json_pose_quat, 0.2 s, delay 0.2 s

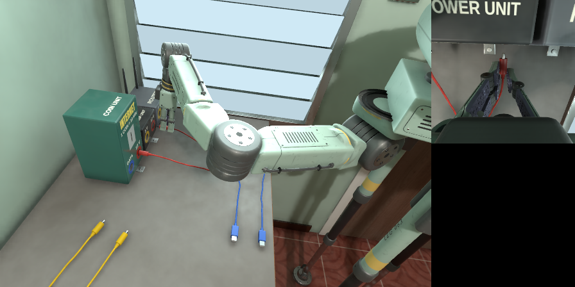R 792 -7 53, 12 4 -99, 27 -96 0, 12. Base. Camera 416 606 597, 24 -72 -65, -92 -38 8
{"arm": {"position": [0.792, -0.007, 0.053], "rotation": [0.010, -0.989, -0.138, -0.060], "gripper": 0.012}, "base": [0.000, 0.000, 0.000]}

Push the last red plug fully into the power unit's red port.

{"arm": {"position": [0.802, -0.005, 0.053], "rotation": [0.010, -0.988, -0.138, -0.061], "gripper": 0.000}}
